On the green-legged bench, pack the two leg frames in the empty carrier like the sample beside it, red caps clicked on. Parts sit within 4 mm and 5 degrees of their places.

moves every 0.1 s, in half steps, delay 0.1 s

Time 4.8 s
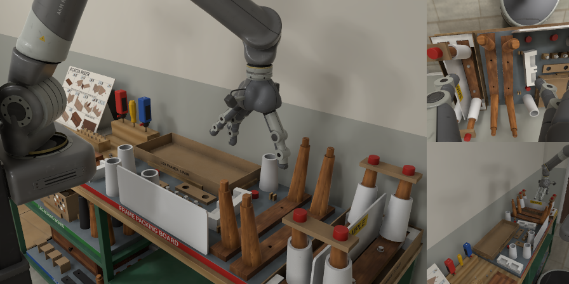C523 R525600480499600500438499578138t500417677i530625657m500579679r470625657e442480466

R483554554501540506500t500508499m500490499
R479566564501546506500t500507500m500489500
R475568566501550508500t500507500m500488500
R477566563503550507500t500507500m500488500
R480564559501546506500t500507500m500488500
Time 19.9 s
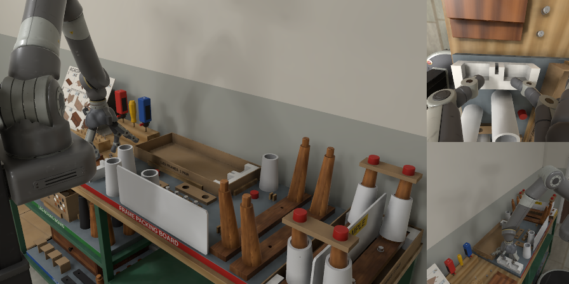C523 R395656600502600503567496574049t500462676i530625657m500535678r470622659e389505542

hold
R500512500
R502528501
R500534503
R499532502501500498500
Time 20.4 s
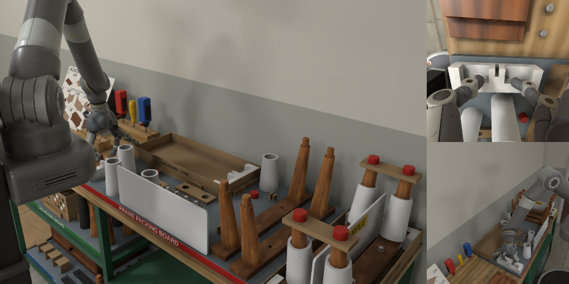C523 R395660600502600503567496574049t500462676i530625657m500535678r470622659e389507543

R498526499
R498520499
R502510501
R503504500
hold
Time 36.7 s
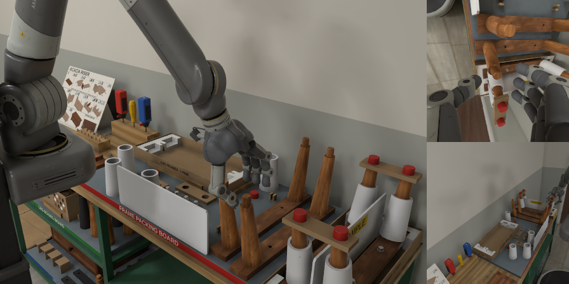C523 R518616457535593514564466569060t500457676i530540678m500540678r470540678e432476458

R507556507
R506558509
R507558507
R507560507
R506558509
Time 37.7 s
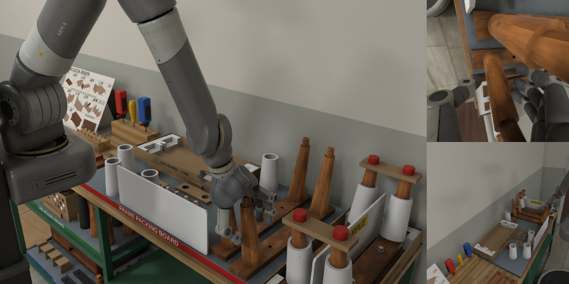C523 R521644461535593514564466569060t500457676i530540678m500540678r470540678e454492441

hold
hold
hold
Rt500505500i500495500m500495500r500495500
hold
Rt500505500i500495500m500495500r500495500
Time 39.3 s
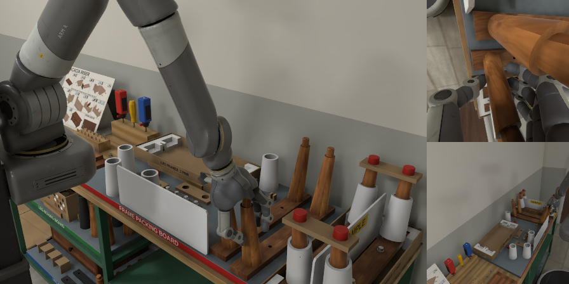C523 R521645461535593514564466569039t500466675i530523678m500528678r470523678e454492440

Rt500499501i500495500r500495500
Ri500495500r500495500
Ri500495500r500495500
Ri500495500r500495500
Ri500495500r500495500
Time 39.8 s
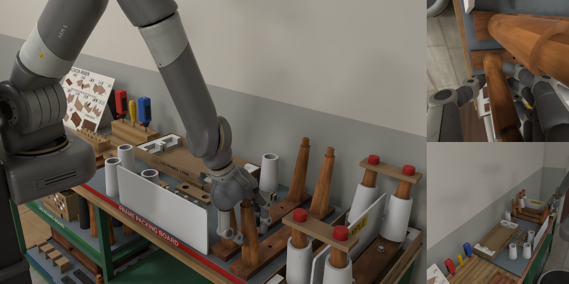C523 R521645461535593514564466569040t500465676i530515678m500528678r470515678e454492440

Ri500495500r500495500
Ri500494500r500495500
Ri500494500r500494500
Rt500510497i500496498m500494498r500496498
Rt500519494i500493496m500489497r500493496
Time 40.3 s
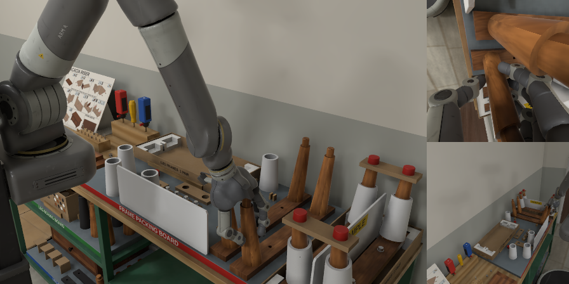C523 R521645461535593514564466569038t500466676i530507678m500527678r470507678e454492440

Rt500525492i500491495m500486496r500491495
R500496500501500498500m500485496
R498490499506500495500m500483495r500497499
R498484499509500491500t500521493m500481495
R498480496510500490500m500480494r500500501
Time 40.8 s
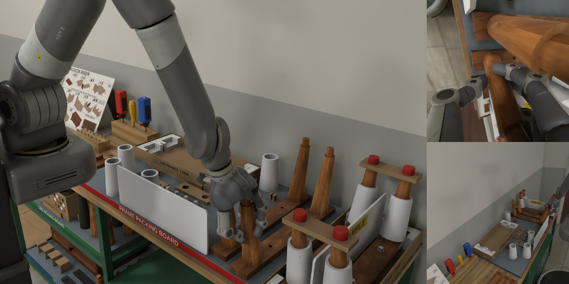C523 R521644461536592516564463568034t500470675i530499673m500528679r470500674e452493435

R500470500510498490500i500499500m500481494
R502462501
R500448500
R497436500506500495500
R497426500
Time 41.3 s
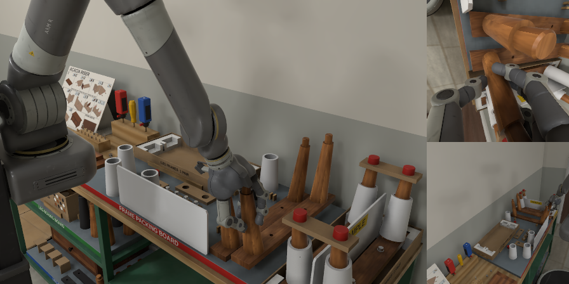C523 R521632461539590518562460567034t500470676i530498673m500527679r470501675e443485439

R498418499
R503412500e436466538
R504410501e437470536
R503410502e438474532
R503408500e437478529
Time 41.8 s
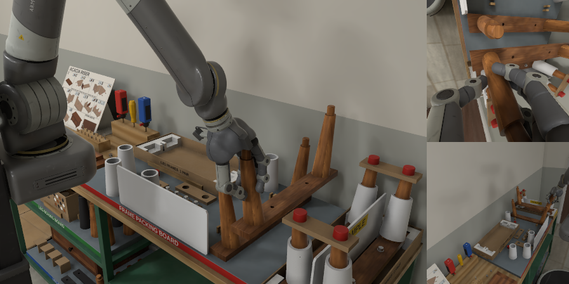C523 R520609461538591517562461568034t500470676i530498673m500527679r470501675e426474455

R504406501e440484529
R503406502r500500501
R502408501
R502410501
R502420501
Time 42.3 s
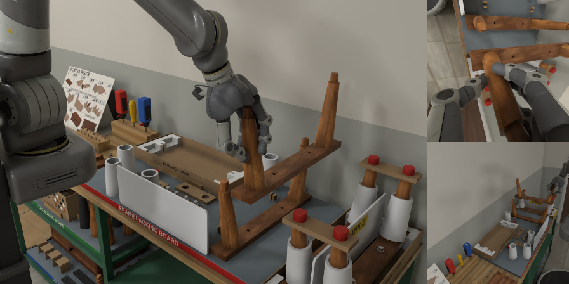C523 R520587461538591517562461568034t500470676i530498673m500527679r470502676e413471462

R502434501
R503456500
hold
hold
R499496502
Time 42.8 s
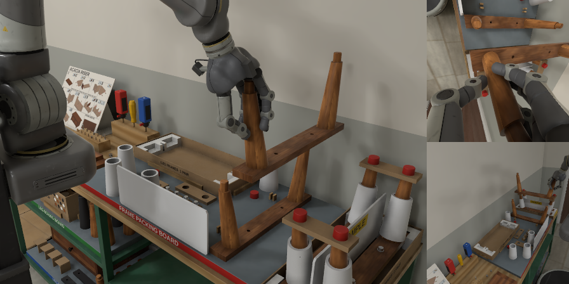C523 R521575461538591518562461567034t500470676i530498673m500527679r470502676e406470466

R499494502509500491500
R499494502511500491500
hold
hold
hold
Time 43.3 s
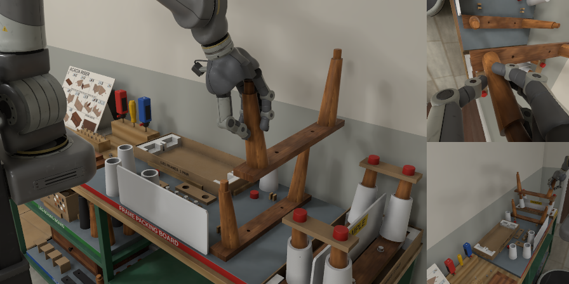C523 R521575461540590519562458567034t500470676i530498673m500527679r470502676e406470466

R499496502507500493500
R499492502
R499476502507500493500
R497462505507498493500
R489472519507490493500
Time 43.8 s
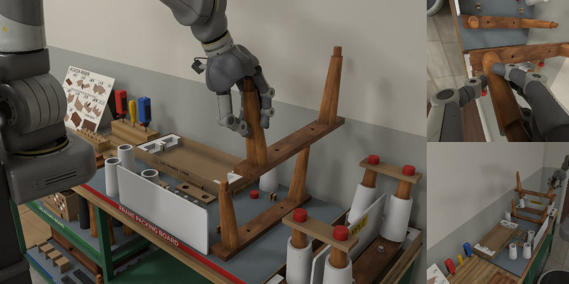C523 R520572461540589520561458567034t500469676i530498673m500527679r470502676e404470467

R483494534506480495500
R479512544505476496500
R476520547505474496500
R476520547506472495500
R478520548506472495500
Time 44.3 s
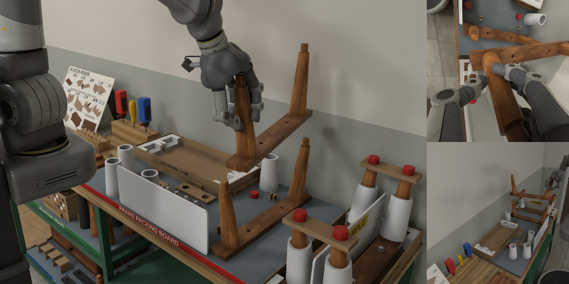C523 R515574471535590526547459578034t500469676i530497673m500527679r470502676e403470468

R480520549507474497500
R480520552507474497500
R482520556507474497500
R484520557507474497500
R487520560507474497500
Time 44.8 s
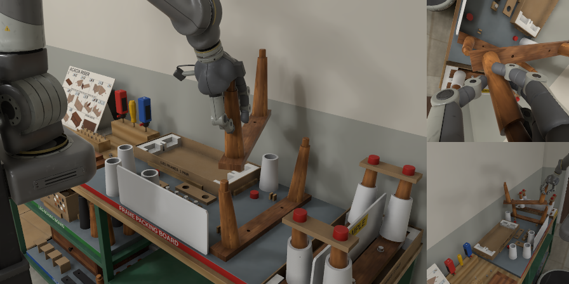C523 R510582488527591533524461589034t500469676i530497673m500527679r470502676e406470468

R490520562507474497500
R493520564506474499500
R494520567506474499500m500481493
R496520568508474499500
R497520569508474499500
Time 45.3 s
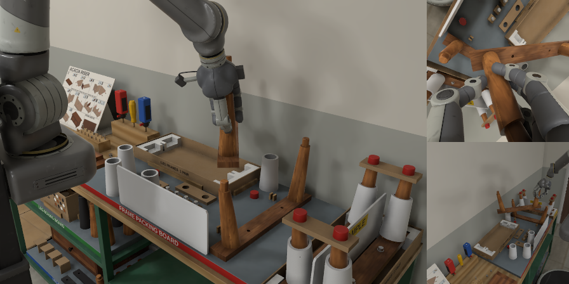C523 R508589506518591536501463593034t500469676i530497673m500527679r470502676e414471466

R499520573507474500500e558516485
R503520576507474500500e564520489
R504520577507474500500e567522496
R503520581506474499500e570524498
R508518582506476499500
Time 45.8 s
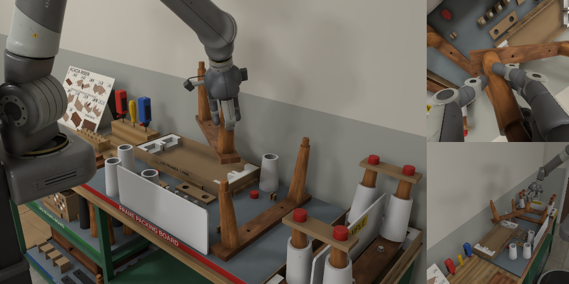C523 R508596528508592537477465591034t500469676i530497673m500527679r470502676e430475466

R510518583507474500500
R510520586507474500500
R513520588507474500500
R517520593506474502500
R520520596508474503500
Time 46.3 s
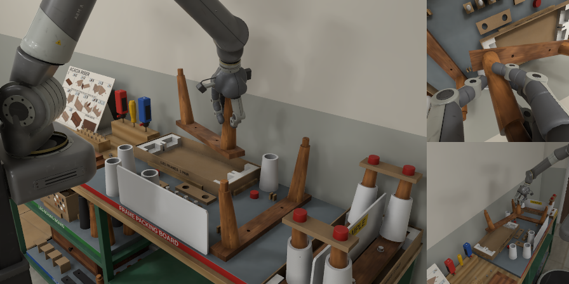C523 R511602549501593536456468584034t500469676i530497673m500527679r470502676e445481471

R522520597508474503500
R522520597506476502500
R522520600506476502500r500501500
R522522597506476502500
R517532579506480502500
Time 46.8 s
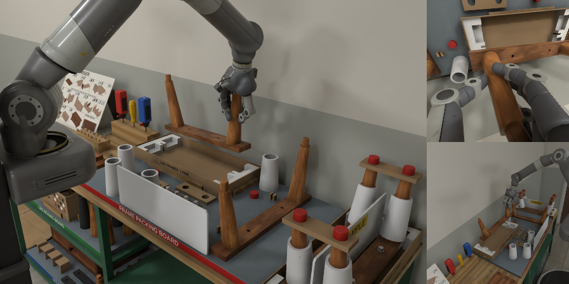C523 R517610580492594533435470570034t500469676i530497673m500527679r470503676e465500490

R512544553508486503500
R506546526508492503500r500498499
R501538506
R496522495510502503500
R494508491514502500500
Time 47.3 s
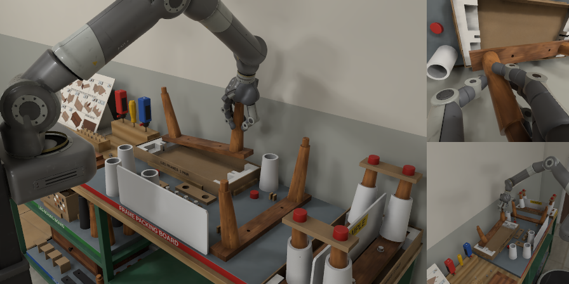C523 R519622587492594533430471565034t500469676i530497673m500527679r470503676e471509496

R493500490516502499500
R493502490514504498500r500499500
R493504490513504499500
R493502493513502499500
R495498494
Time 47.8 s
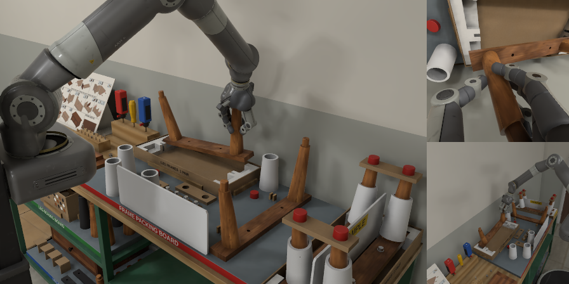C523 R518623585499592540429471564034t500469676i530497673m500527678r470503676e470506492

hold
R498496499506500512500
R501496498505500513500
R500496497506500512500
R500496497506500509500
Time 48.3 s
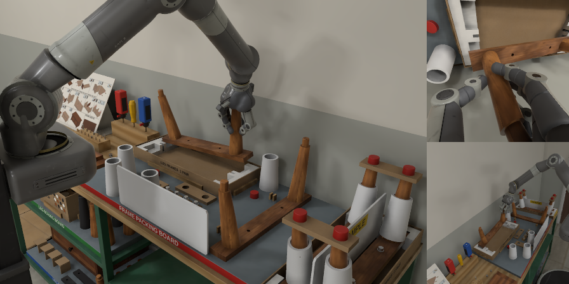C523 R517624585497591541430468564034t500469676i530497673m500527678r470503676e470506490

R498496499506500509500
hold
hold
R498496499507502507500
R498496499507504507500
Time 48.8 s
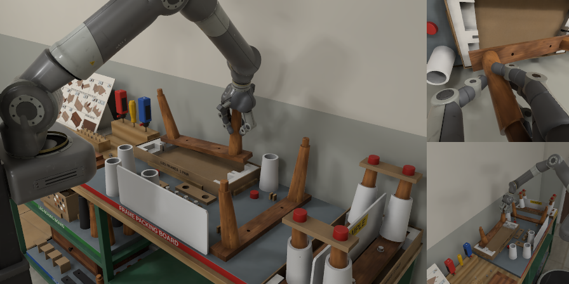C523 R517624585496591541431467564034t500469676i530497673m500526678r470503676e471507490

R498496499506506509500
R498494499506506509500
R497494500507506507500
R498496499507506507500
R500496500
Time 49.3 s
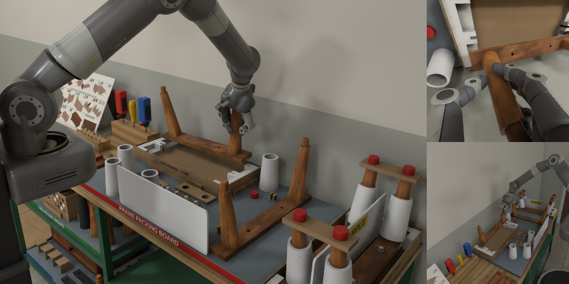C523 R517623585496591542435466568034t500469676i530497673m500526678r470503676e470506490

hold
hold
R500496497508500506500
hold
hold
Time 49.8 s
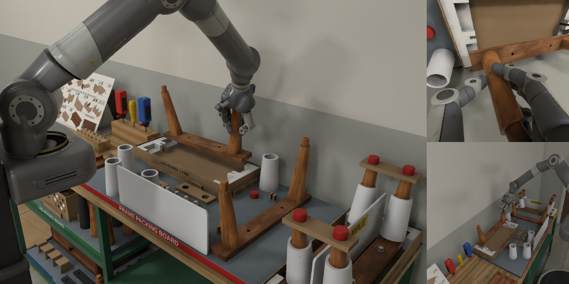C523 R518623585497590543436465568034t500469676i530497673m500526678r470503676e471506489

hold
hold
R496496499m500481493r500500501
hold
hold
Rr500497498
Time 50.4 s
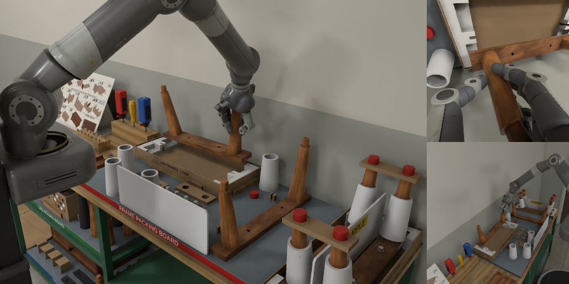C523 R517623585496590543436465568034t500469676i530497673m500526678r470504677e471506489

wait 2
R498504499505500503500r500500501
R497510500
R498514499
R500512497505498506500r500498499
R501506496
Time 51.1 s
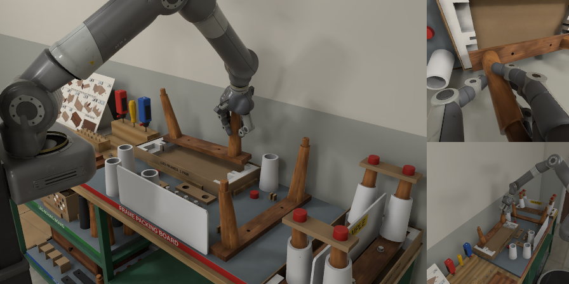C523 R517626585497591542435466568034t500469676i530497673m500526678r470505677e471507490

R498500496
R496500495507498505500
R496500495
R499500494505498506500
R498500496505496506500
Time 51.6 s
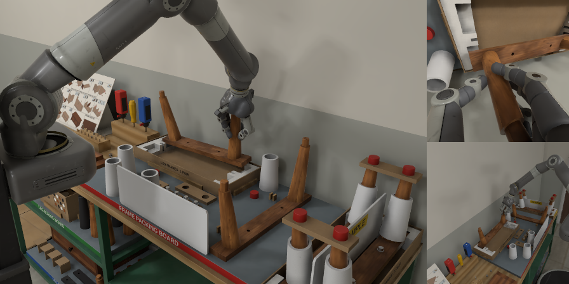C523 R517628585497590543434466567034t500469676i530497673m500526678r470504677e472508490

R498506499
R500512500507498507500
R503516500
R503514500507500510500
R501510498
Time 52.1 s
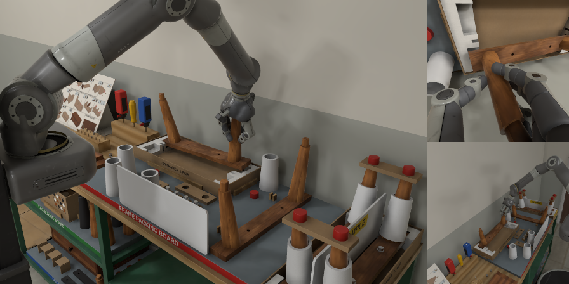C523 R517632584495590543433465566034t500469676i530497673m500526678r470504677e475511489

R500506497
R496502495507500507500
R495500494
R496498495
R500502497504502508500
